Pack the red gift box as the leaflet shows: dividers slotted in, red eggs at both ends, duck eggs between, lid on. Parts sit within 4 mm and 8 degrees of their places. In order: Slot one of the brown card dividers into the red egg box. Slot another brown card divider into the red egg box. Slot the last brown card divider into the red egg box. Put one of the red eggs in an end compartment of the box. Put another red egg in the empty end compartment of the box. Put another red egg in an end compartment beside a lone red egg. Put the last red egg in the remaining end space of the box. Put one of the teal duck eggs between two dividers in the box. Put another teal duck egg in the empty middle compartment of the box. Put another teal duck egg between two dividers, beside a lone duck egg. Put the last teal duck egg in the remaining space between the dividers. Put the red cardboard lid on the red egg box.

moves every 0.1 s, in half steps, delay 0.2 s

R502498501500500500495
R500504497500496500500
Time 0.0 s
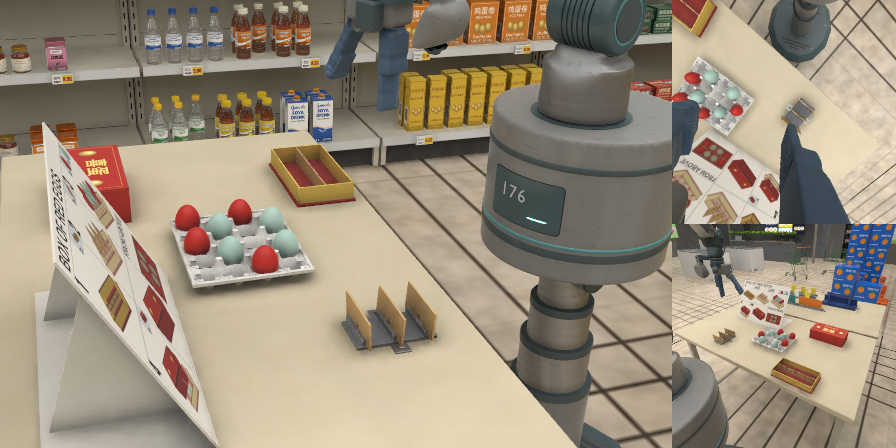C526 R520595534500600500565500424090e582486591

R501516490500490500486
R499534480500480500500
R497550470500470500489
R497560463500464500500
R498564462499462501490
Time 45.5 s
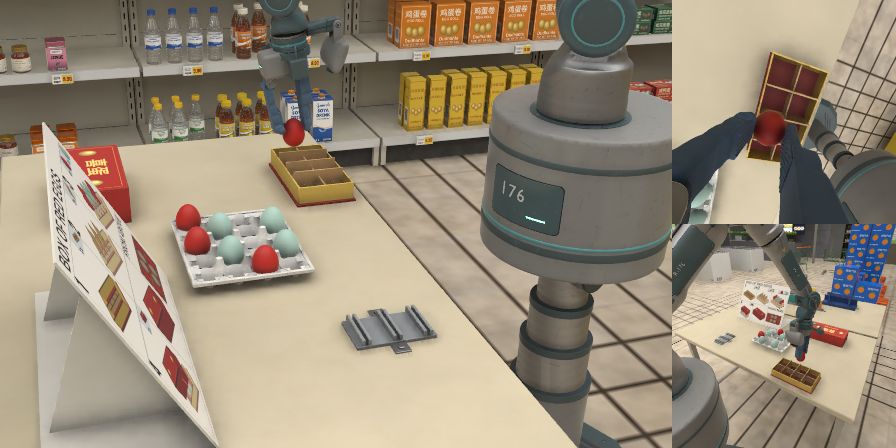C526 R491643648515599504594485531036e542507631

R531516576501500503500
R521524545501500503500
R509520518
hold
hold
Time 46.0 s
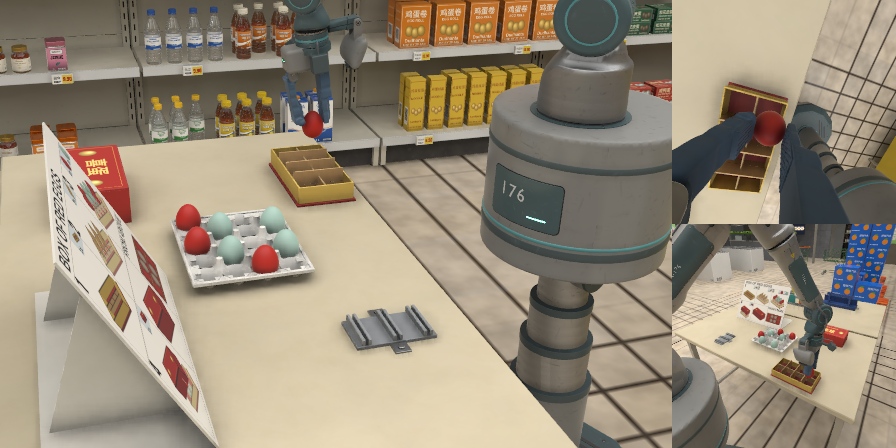C526 R499647667513599504594487530036e545507643

hold
R503512499
R501528496
R501542496
R501542498
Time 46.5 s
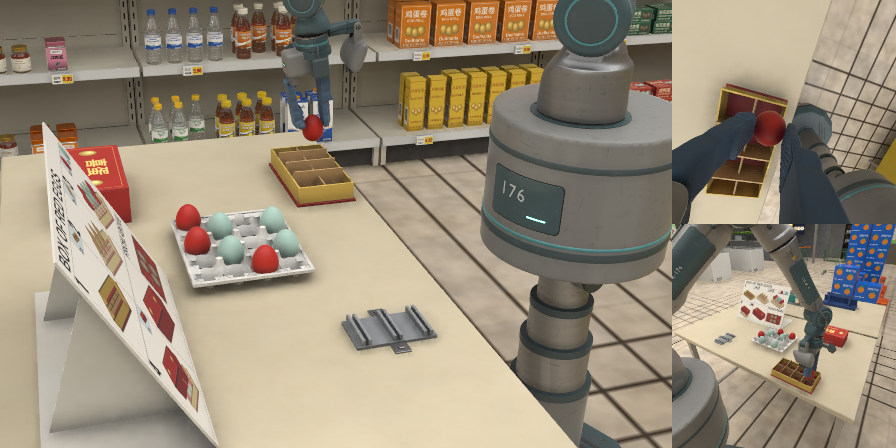C526 R499649667513599504594487530036e544508644

R503534499
R503522499499500502500
R504516499
R504514501500500500510
R502508501500500500504
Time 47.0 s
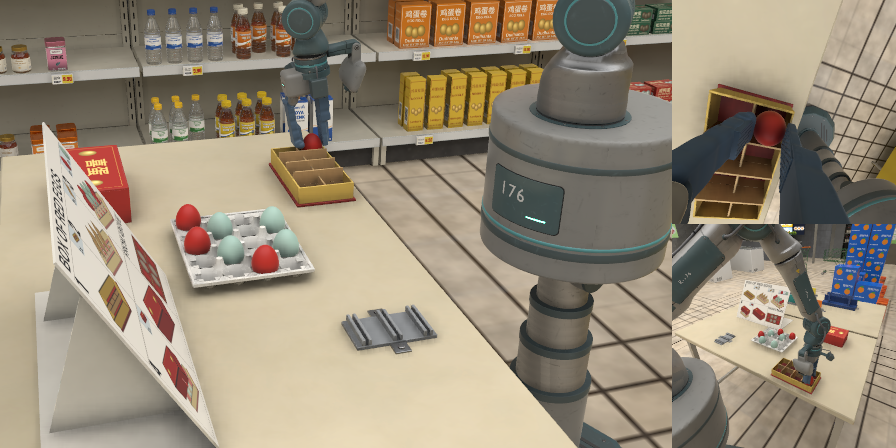C526 R498658667512599504594487531036e539514646

hold
R503496499
hold
hold
hold
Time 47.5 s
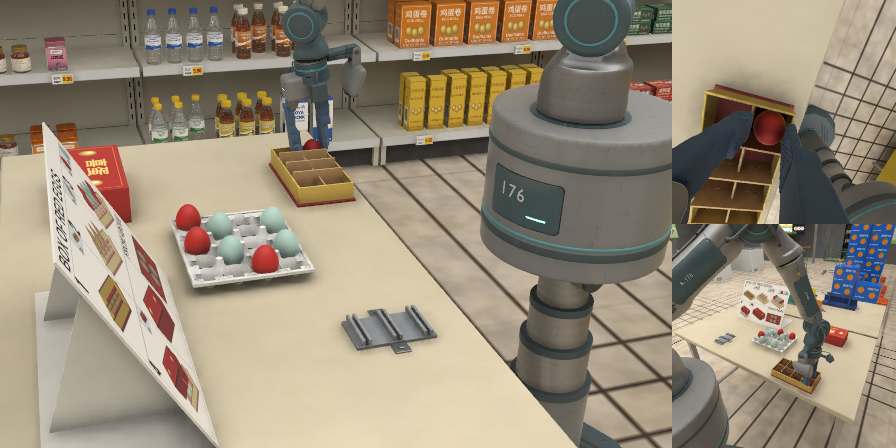C526 R498660667513599504594487531040e538515646

hold
hold
hold
hold
hold
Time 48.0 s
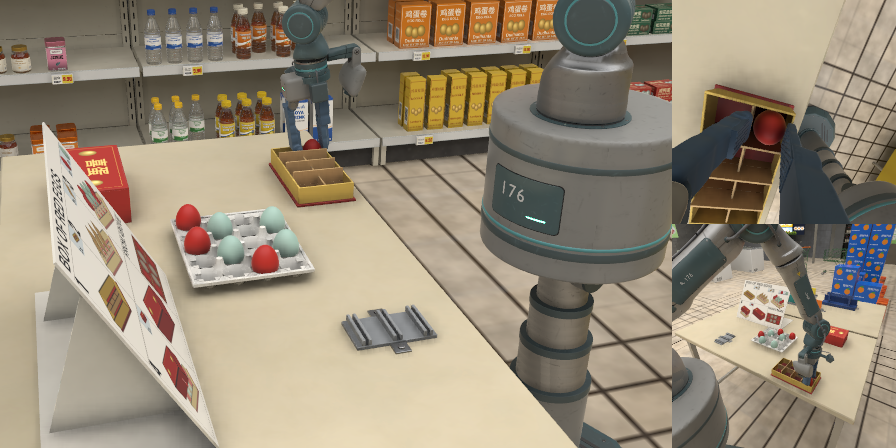C526 R498660667513599504594487531040e538515646

hold
R503474499
R499452496
R486436474
R472442446
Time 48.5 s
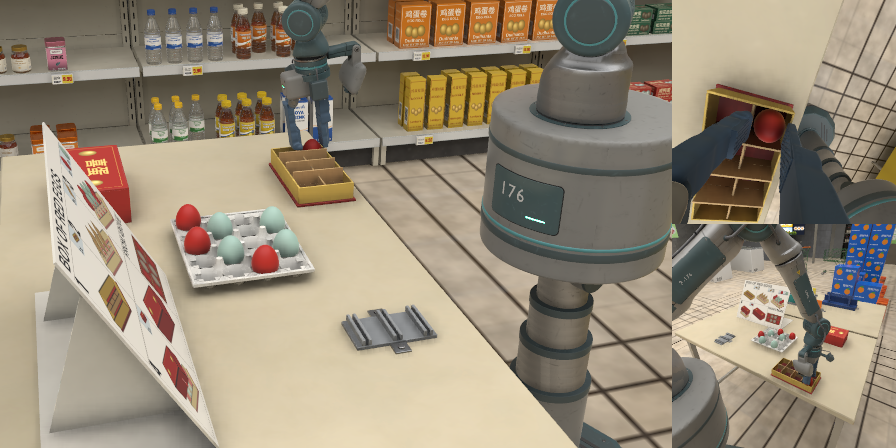C526 R498657667513599504594487531040e538515646

R453460419
R443480405500500500503
R439494399500500500503
R441498400
R442498398
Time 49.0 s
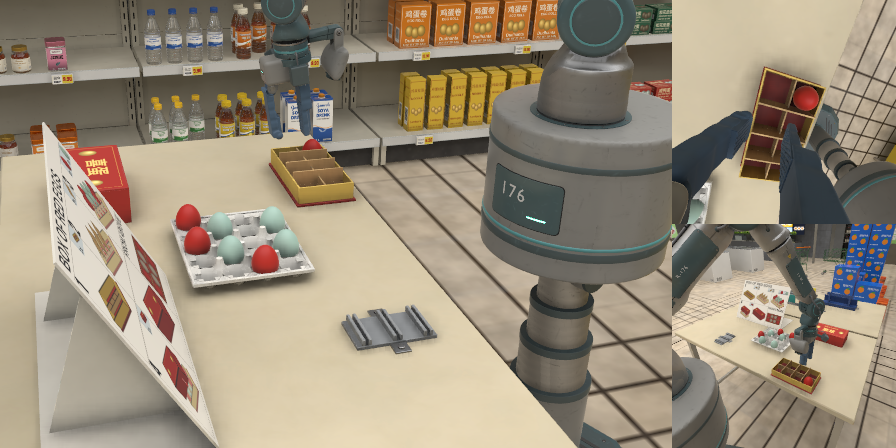C526 R488648650513599505594487531042e540510635

R442498398
R440496397
R441498400
R441498400
R441498400497500501503
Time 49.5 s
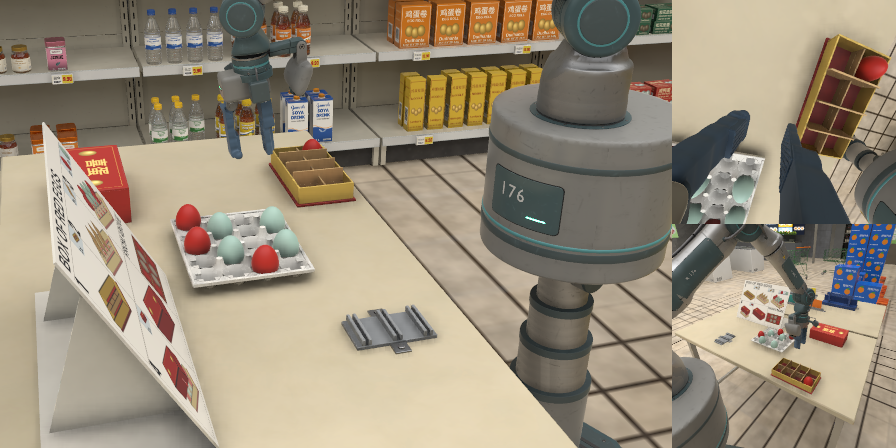C526 R471648624513599505594486531043e532516621

R439496399497500501503
R441498400
R443506400499500502500
R447516408
R463530435
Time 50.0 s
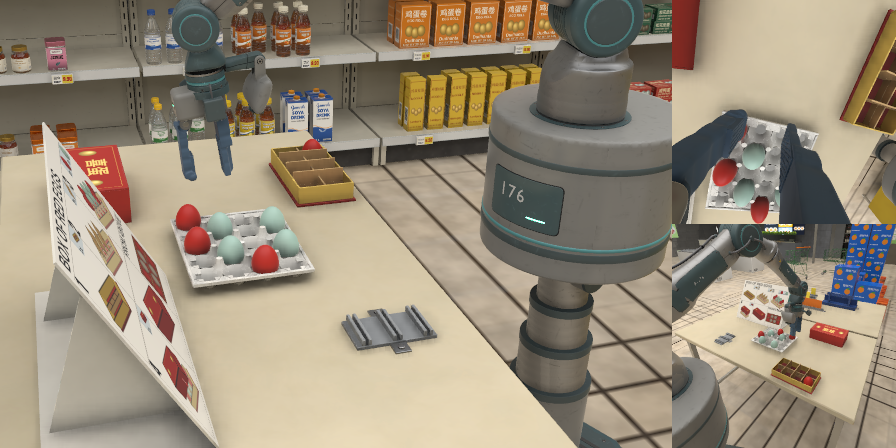C526 R456648598513599504594486531046e525527607

R480536466
R495524490
hold
R504498499
hold
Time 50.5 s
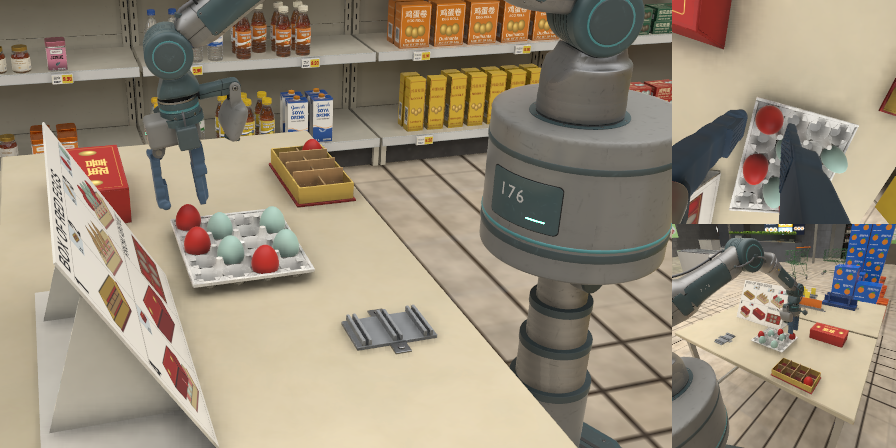C526 R448655586513599504594486531046e520540599

hold
hold
R503510503
R504524506
R503532505
R500526500
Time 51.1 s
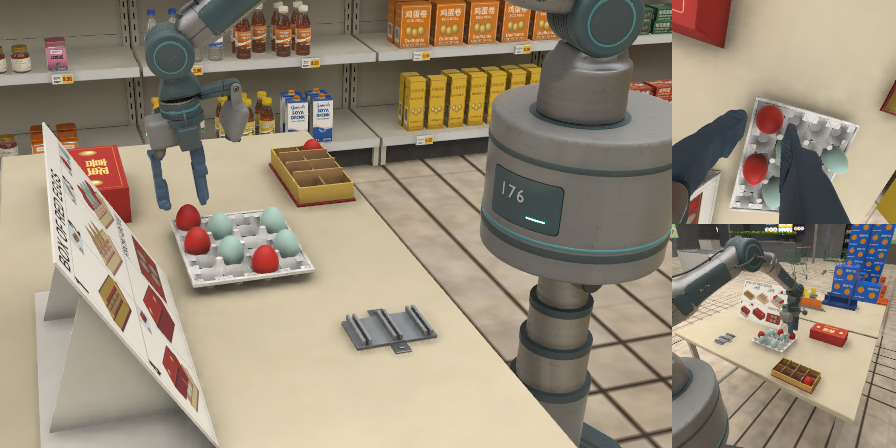C526 R448655586512599504594487531046e520540599

R501514498
hold
hold
R502496501500500500485
hold
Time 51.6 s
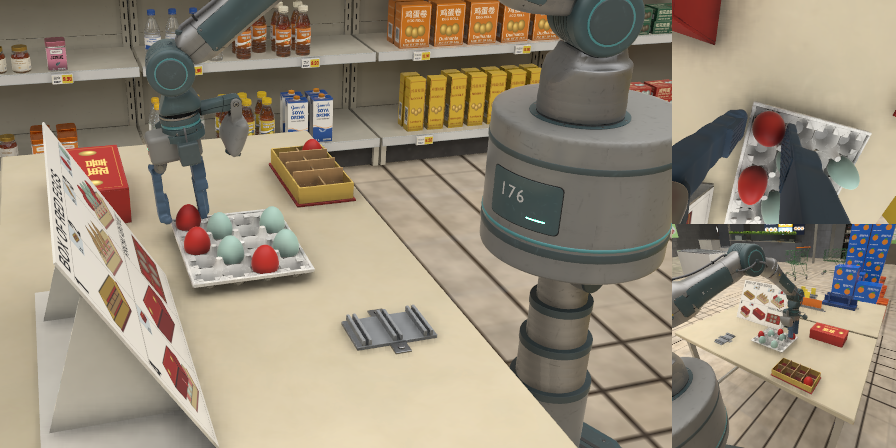C526 R448661587513599504594487531046e518544599

hold
hold
hold
R504498501500500500494
hold
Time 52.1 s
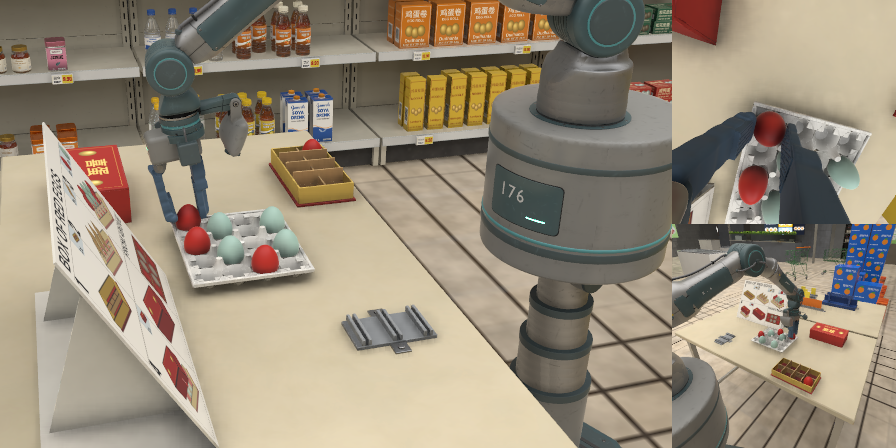C526 R448661587513599504594487531036e518544599

hold
R504476499
R506452502
R518424510
R537416523
R542434527
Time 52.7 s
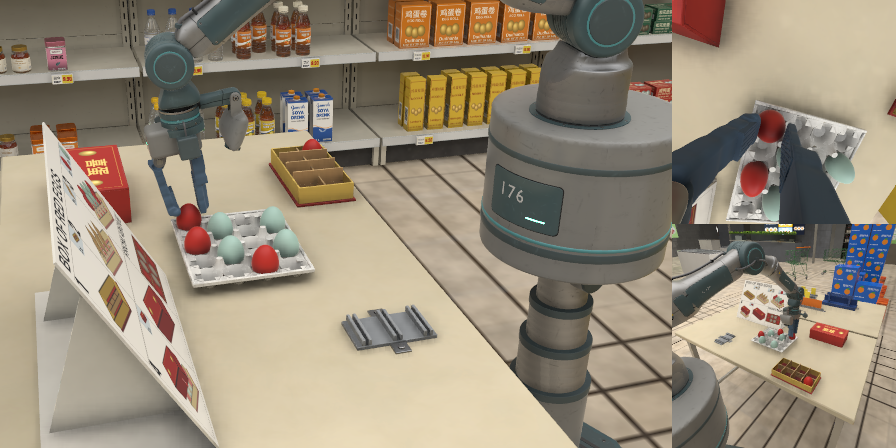C526 R448657587513599504594487531030e519542600

R528470518500500500500
hold
hold
hold
hold
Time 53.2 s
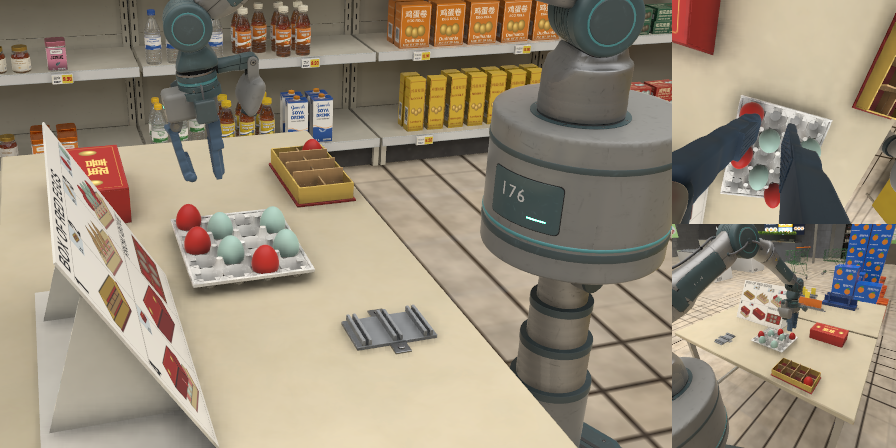C526 R454646591512599504594487531030e525529602

R489508490500500500512
R475522479500500500516
R474536476
R484536484
R494522494
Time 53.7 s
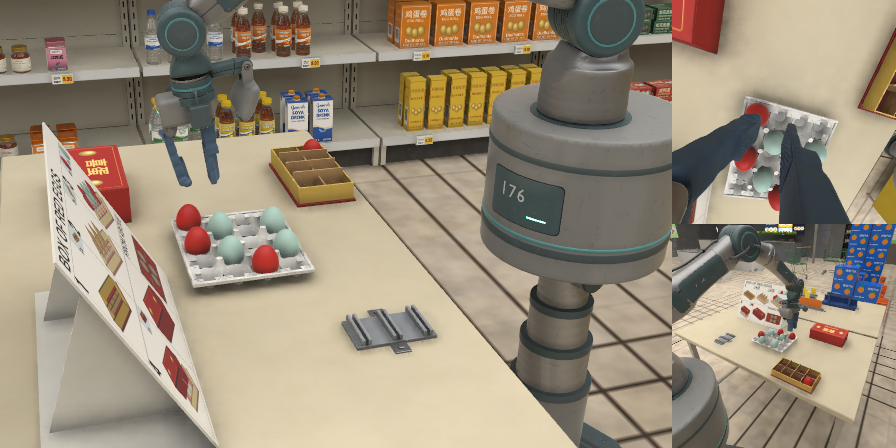C526 R452648589513599504594487531033e523533601

hold
hold
hold
hold
hold
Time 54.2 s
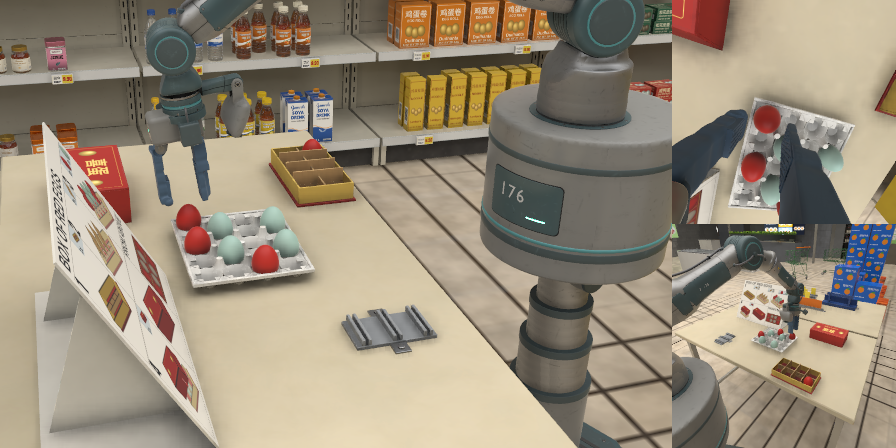C526 R449653587513599504594487531046e521539600

R503512499
R503524499
R503530499
R503526499
R503524499
R501518498
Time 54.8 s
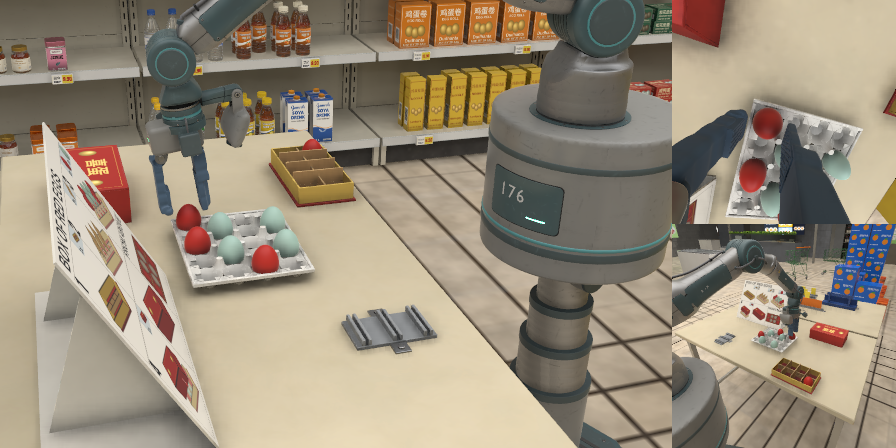C526 R449658587513599504594487531046e520541600

R500510500
hold
hold
R503496499500500500486
hold
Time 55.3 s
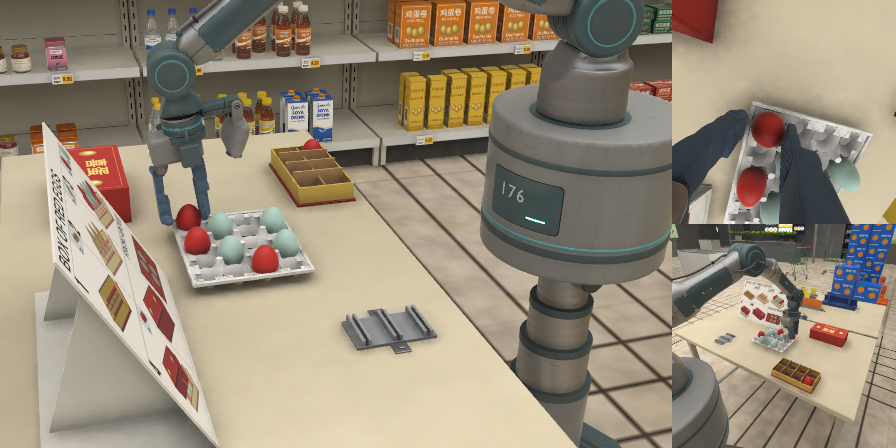C526 R448662587513599504594487531046e518544599

hold
hold
hold
R504498501499500502494
hold
R504496501500500500500
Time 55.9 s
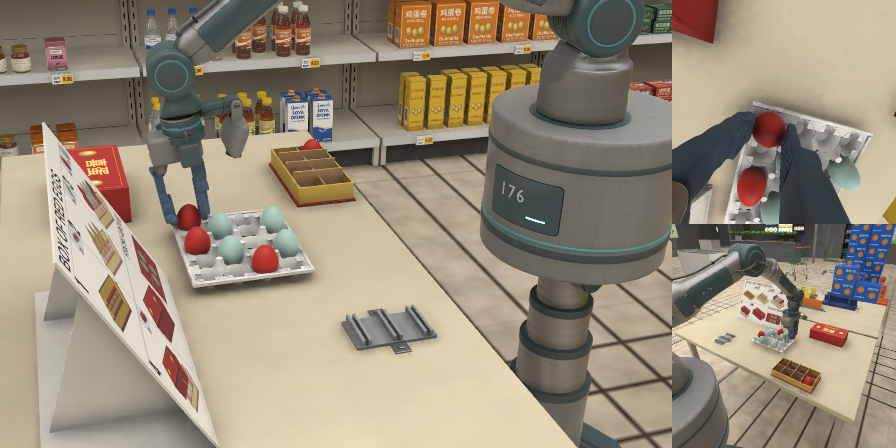C526 R448662587513599504594487531037e518545599

hold
hold
R503476499
R506452502
R516424510
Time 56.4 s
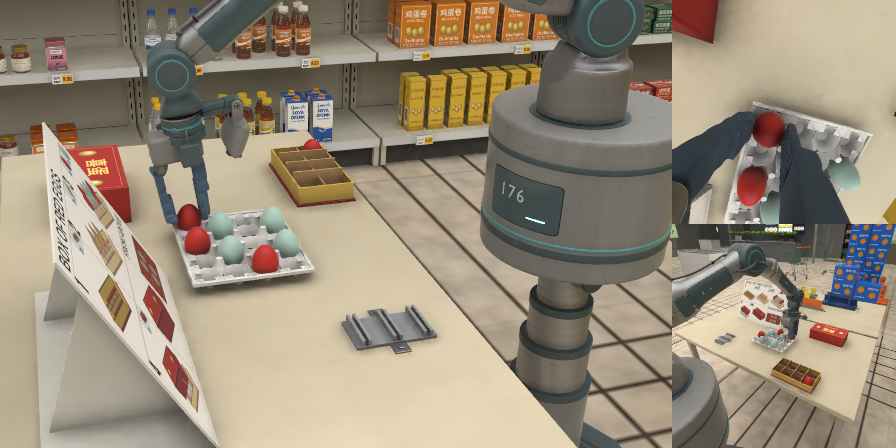C526 R448662587513599504594487531037e518544599

R535412522
R558422541
R578446556
R590474564
R594488566
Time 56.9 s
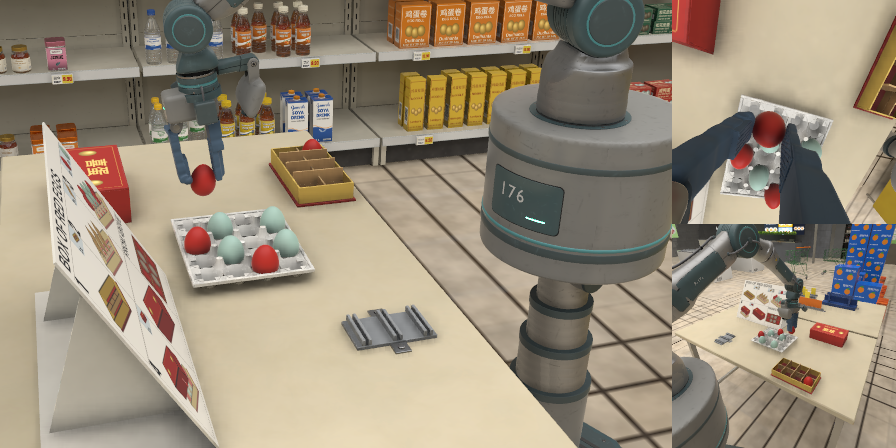C526 R457645593512599504594488531037e525528602

R596496566
R596496566
R596496566
R596496566
R594496565
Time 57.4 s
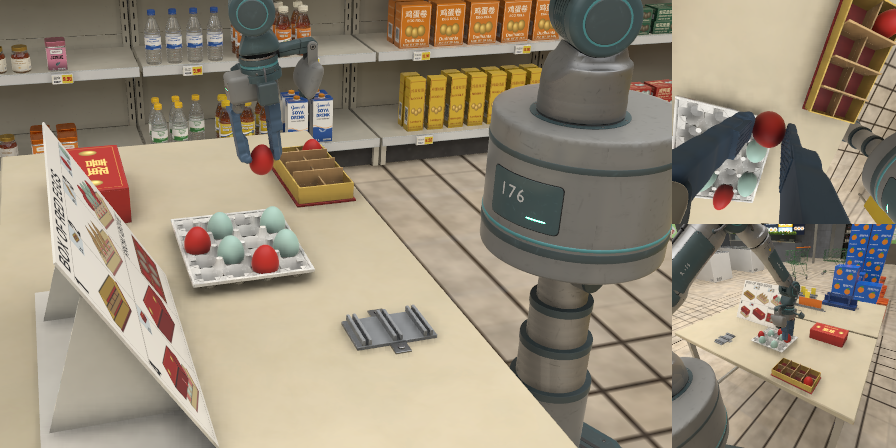C526 R480643609512599503594488531037e537511611

R594498566
R592502565
R587508561
R565520545
R540526526
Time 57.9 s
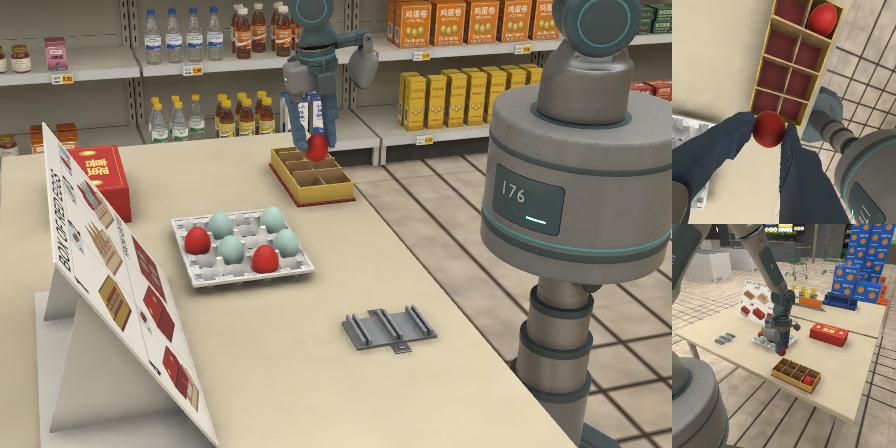C526 R503643626512599503594488531037e548500620

R518520510
hold
hold
hold
R500512500
